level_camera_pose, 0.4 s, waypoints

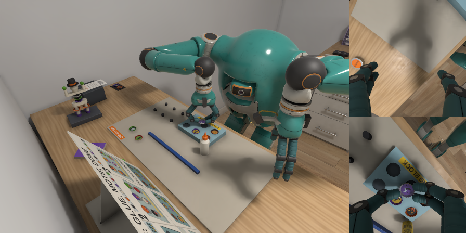R 87 511 655, 0 100 1, 100 0 0, 22, tips 0 -23 130, 12 17 131, -12 16 131. L 260 426 390, 0 100 0, 24 0 97, 126, tips 0 73 146, 12 -71 147, -12 -71 147. Base. Camera 557, -3 59 81, 100 5 0
R522628414500600501600500500022t500500500i500500500m500500500 L565606348500600500524500597126t500500500i500500500m500500500 B500500500

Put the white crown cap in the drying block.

R523628414501600500600499501007t500504499i500497499m500497499
